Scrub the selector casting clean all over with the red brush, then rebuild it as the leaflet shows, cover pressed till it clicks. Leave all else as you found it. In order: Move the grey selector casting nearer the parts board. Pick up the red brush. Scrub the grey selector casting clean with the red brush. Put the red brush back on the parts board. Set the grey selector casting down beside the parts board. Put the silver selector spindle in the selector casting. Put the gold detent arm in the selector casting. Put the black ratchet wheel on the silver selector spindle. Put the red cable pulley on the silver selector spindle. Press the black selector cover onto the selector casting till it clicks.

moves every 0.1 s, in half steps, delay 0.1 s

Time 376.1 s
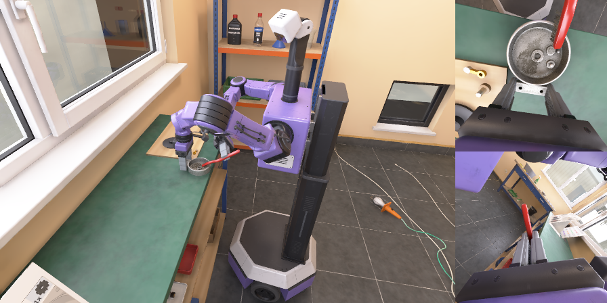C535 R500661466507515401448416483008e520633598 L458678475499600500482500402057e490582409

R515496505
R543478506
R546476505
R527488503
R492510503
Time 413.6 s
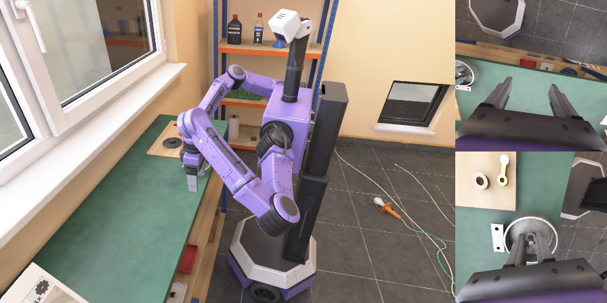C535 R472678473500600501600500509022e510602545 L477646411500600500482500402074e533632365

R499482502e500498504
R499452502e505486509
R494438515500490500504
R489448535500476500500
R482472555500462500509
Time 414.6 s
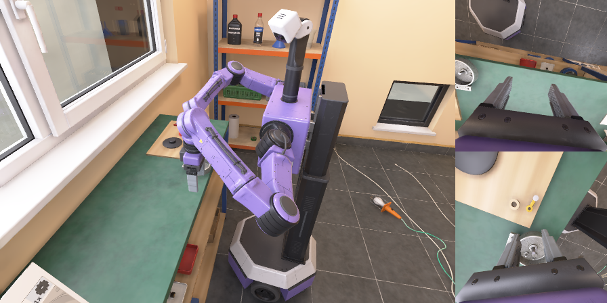C535 R468670487500600500591500542043e509601557 L477646411500600500482500402074e533632365

R477500573500450500500
R477500573500450500500
R481500562500434500500
R487500540500404500500e497538536
R494500519500402500500e495540522
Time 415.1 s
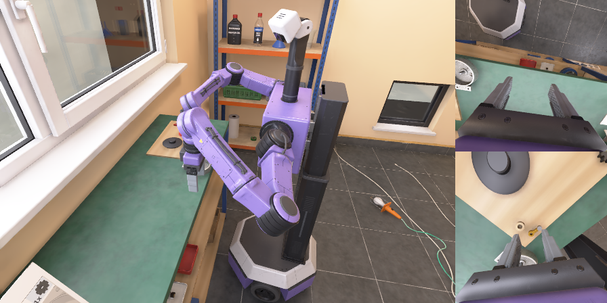C535 R463670500500600500568500573043e509606570 L477646411500600500482500402074e533632365

R498500505500428500500e494532508
hold
hold
hold
hold
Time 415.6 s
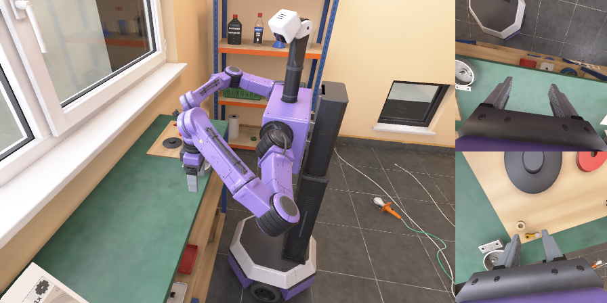C535 R463670502500600500536501593043e509611572 L477646411500600500482500402074e533632365

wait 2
R500502491502498501532
R498506484502496501500
R496514479
R494520480
R496526485
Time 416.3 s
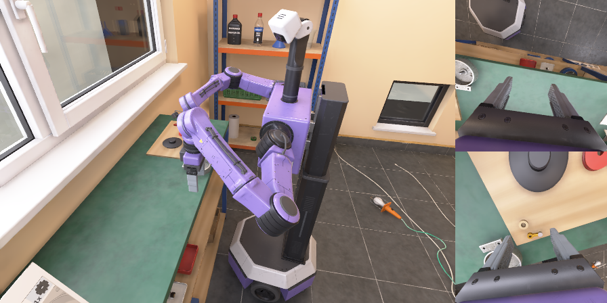C535 R463671499500600500534500594075e508611570 L477646411500600500482500402074e533632365

R497530492
R499528497
R500526500
R500520500
R502516501
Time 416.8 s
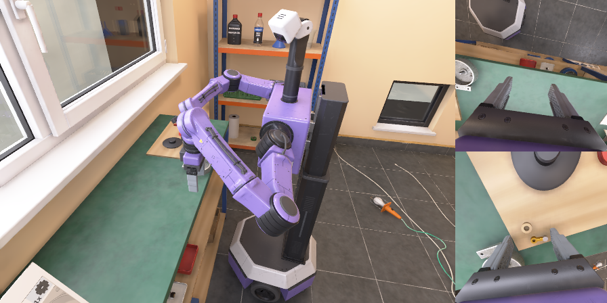C535 R462676498500600500534500594075e507614568 L477646411500600500482500402074e533632365

R500510500
hold
hold
R500500500500500500495
hold
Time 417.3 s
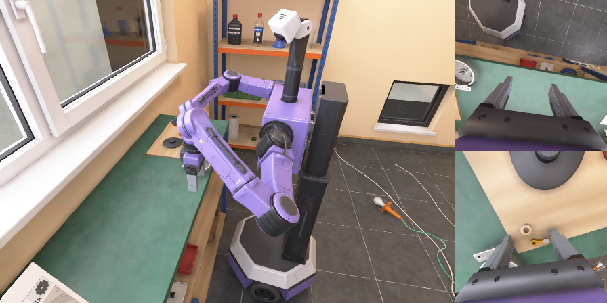C535 R462678498500600500534500594072e507615568 L477646411500600500482500402074e533632365

R500498500500500500495
hold
R500500500500500500495
hold
R500500500500500500495
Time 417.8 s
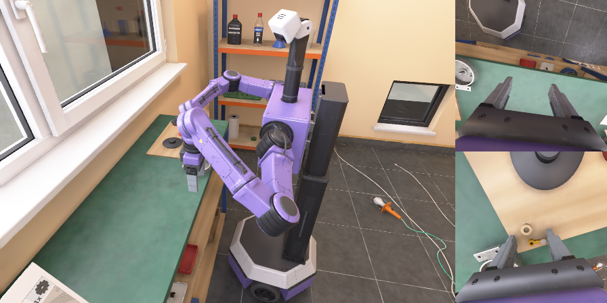C535 R462678498500600500534500594060e507615568 L477646411500600500482500402074e533632365

hold
R500500500500500500495
hold
R502500501500500500495
hold
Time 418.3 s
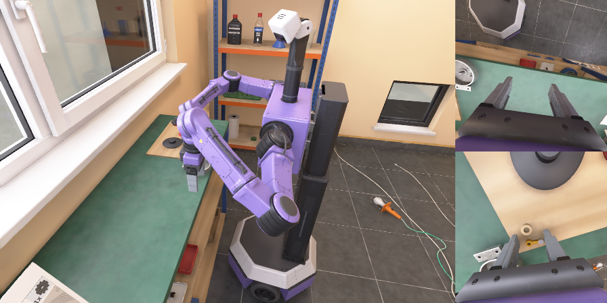C535 R462678498500600501534500594045e507615568 L477646411500600500482500402074e533632365

R502500501500500500495
hold
R500500500500500500495
hold
R500500500500500500495
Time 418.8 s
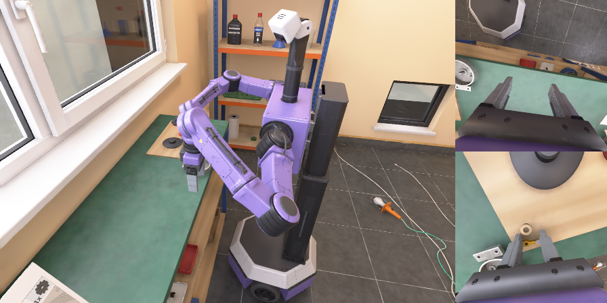C535 R462678498500600501534500594036e507615568 L477646411500600500482500402074e533632365

hold
R500500500500500500495
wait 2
R502472496500504500500e501490498
R503448488500508500500e503478493
R509442469500522500500
R517458451500534500500
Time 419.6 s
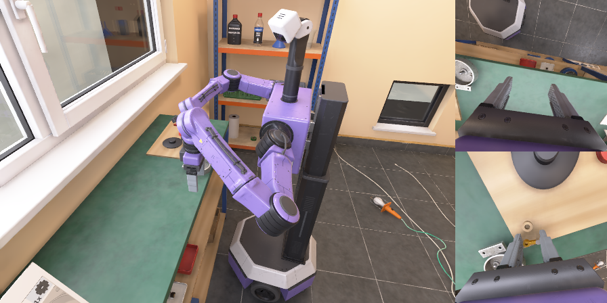C535 R462673497500600500536500593035e507614568 L477646411500600500482500402074e533632365

R523476438500544500500
R524488432500548500500
R524492432500550500500
R524496432500550500500
R524500430500550500500e504488441
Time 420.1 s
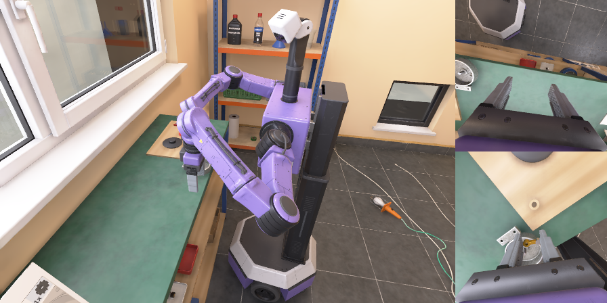C535 R466669485500600501562499578035e507607558 L477646411500600500482500402074e533632365

R524504430500550500500
R523510429498550499500
R523512434497556501500
R517510453499580502500
R509506474499602502500e515472465
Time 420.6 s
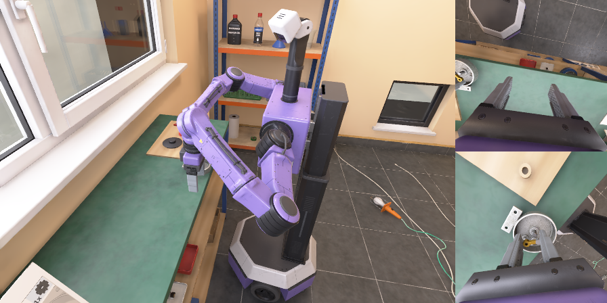C535 R471670471500600501586499551035e509605546 L477646411500600500482500402074e533632365

R502500490500588500500
hold
hold
R499500502500506500500
hold
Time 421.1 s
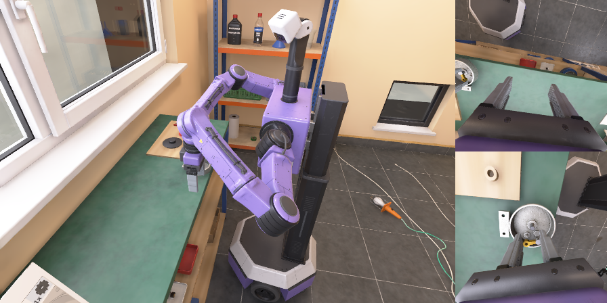C535 R471671469501600500600499509035e511601541 L477646411500600500482500402074e533632365

R502500501
hold
R502508501
R499524502499502502500
R499534502
R499534502
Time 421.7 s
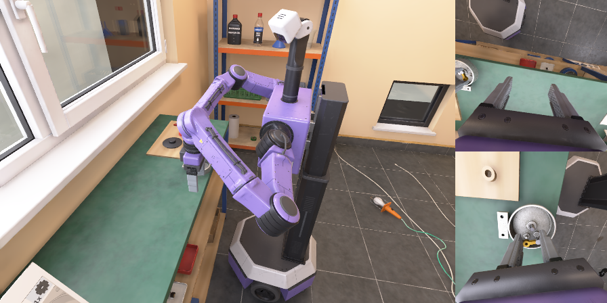C535 R472673469500600500600500508035e511601541 L477646411500600500482500402074e533632365

R500526500498502499500
R502522501
R500518500
R500512500500500500500
hold
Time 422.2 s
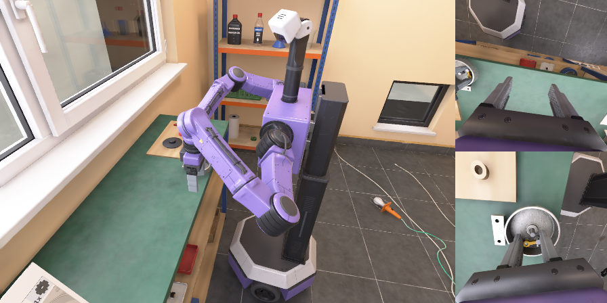C535 R471678469500600500600500507035e510603541 L477646411500600500482500402074e533632365

hold
R502502501500500500510
R502502501500500500504
hold
hold
hold
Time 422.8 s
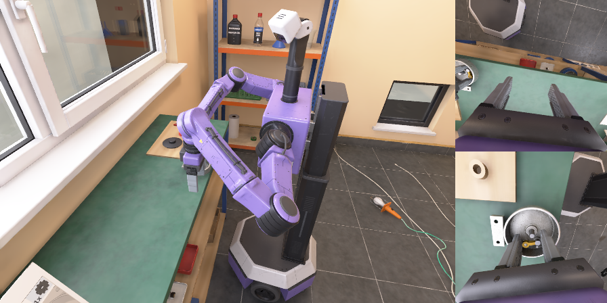C535 R472678469500600500600500507039e510603541 L477646411500600500482500402074e533632365

R502496501
R501470503
R501446512e505476513
R500442546e505468548
R500458585500498500504e502468584
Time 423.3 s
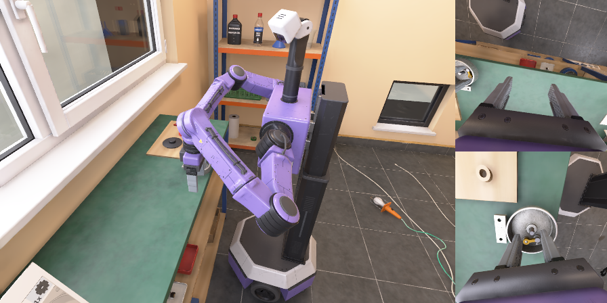C535 R472674470500600500600500507039e510602542 L477646411500600500482500402074e533632365

R498478619500496500500e505472614
R497492636500496500503e509476622
R498498643500496500500e517484625
R500500644503496499503e524490624
R500500644501496498500
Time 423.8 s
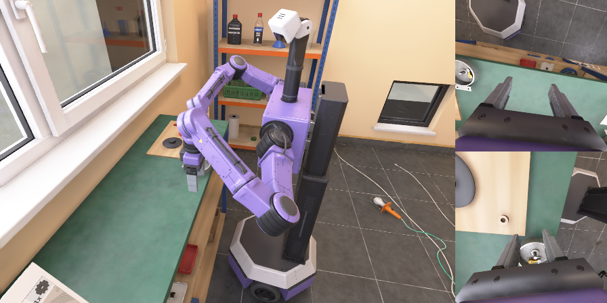C535 R471670493499600499600501509049e512596562 L477646411500600500482500402074e533632365

R500500644501496498500
R498502643501496498500
R500502644e547508606
R498500643503496499500e551514603
R499500646e557518599
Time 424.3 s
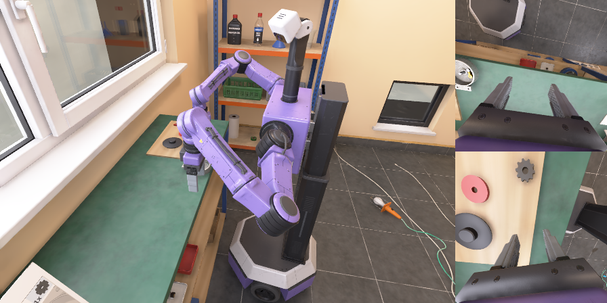C535 R471669521500600499599501512049e519595585 L477646411500600500482500402074e533632365

R497500645503496499500e558520591
R499502637501496498500
R499502600
hold
R501502522
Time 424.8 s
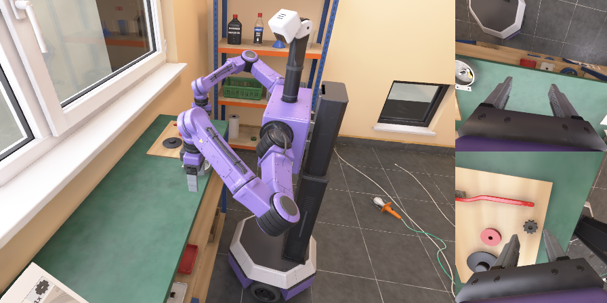C535 R471669546500600499599500514049e530599603 L477645411500600500482500402074e533632365

hold
hold
hold
hold
hold
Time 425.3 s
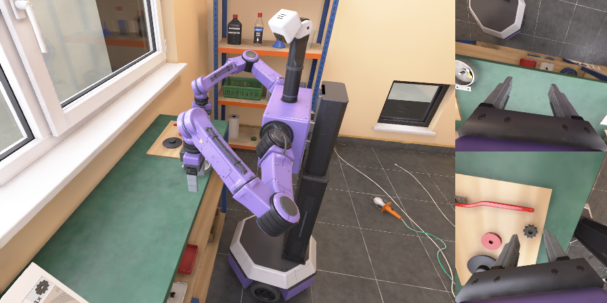C535 R471670548500600500599500515049e531599604 L477646411500600500482500402074e533632365

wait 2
R499524502
R497546501
R498554499
R498542499501500503500
R500524500
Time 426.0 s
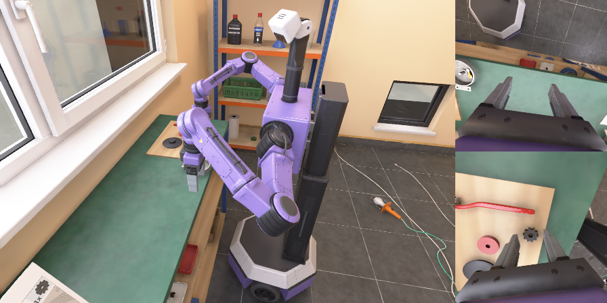C535 R471675548501600500599499515049e530601604 L477646411500600500482500402074e533632365

hold
hold
R500500500500500500460
R500500500500500500460
R500500500500500500468
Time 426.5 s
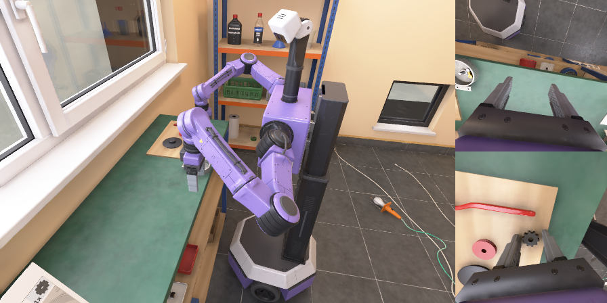C535 R471678548499600500599501515032e530602604 L477646411500600500482500402074e533632365

hold
R499494497
R499472487e498492495
R500450470
R502450431500502500500
R504466392
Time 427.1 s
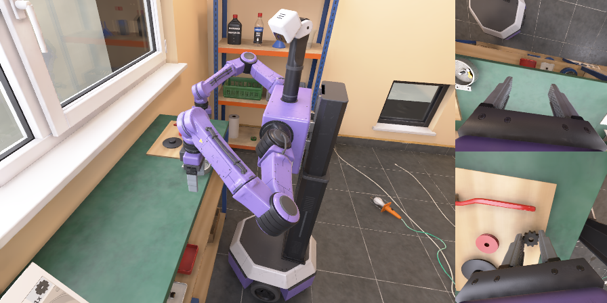C535 R470673545499600500599501515032e530601603 L477646411500600500482500402074e533632365

R505484365e446476415
R504490351500504500500e442482404
R505492349498504499500e445488397
R505490349e450488390
R508492348497504501500e457492385
